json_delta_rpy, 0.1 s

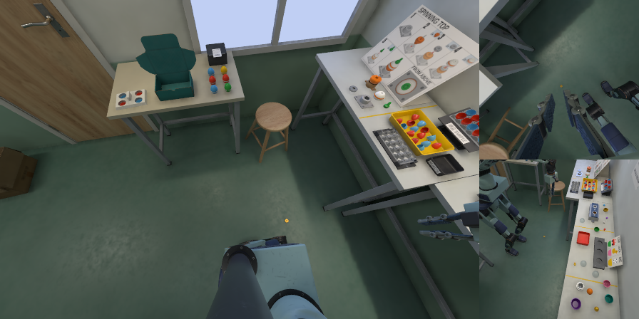R 530 169 906, 0 0 -100, -36 -93 0, 21. Base. Head 85 64. Camera -74 196 1465, 4 43 -90, 100 -9 0

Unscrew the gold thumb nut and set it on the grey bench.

{"arm": {"position": {"x": 0.0, "y": 0.1, "z": -7.7}}}
